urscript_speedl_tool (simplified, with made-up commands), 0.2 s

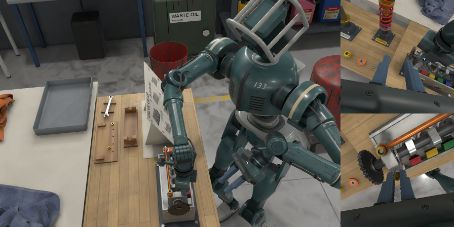R -3 1074 726, 0 100 1, 16 -1 99, 12. L 130 924 641, -72 64 -25, -33 0 94, 29. Base. Camera 1257, -4 68 73, 100 5 0

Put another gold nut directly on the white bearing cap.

right: speedl(in_tool([-0.001, 0.001, 0.033, 0.00, 0.00, 0.00]), a=5)
right: rq_move(255)
left: speedl(in_tool([0.000, 0.000, 0.000, 0.00, 0.00, 0.00]), a=5)
left: rq_move(187)
set_base([0.000, 0.000, 0.00])
